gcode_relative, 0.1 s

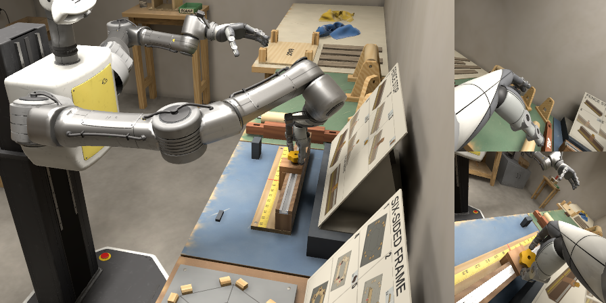R 687 16 121, -1 0 -100, -50 87 0, 29, tips 13 19 134, 16 82 135, 7 47 80, -11 44 71. L 461 479 265, 72 -59 -38, -68 -70 -22, 104, tips 9 10 133, 25 -112 135, 6 -113 135, -11 -113 131. Base. Camera 809 -1088 750, -24 84 -49, 97 26 -2

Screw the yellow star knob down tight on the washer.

T1 G91 G1 X-0.3 Y0.2 Z-0.6 A0.0 B-0.2 C-0.4 S24.9
T1 M100 (thumb) 0.6 2.4 0.0
T1 M100 (index) 0.0 -2.0 0.0
